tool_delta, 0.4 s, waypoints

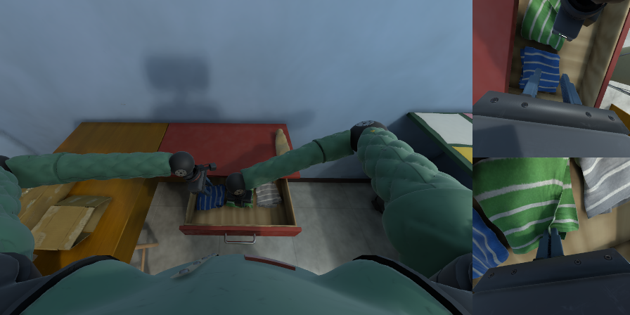R 31 772 304, 14 99 -2, 97 -14 -18, 3. L -122 649 324, 34 94 0, -1 0 -100, 39. Base. Head 0 52. Camera 1434, 0 79 62, 100 0 0

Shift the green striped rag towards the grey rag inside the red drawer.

R500500498500500500501 L500501499500500500501 B500500500 E501500
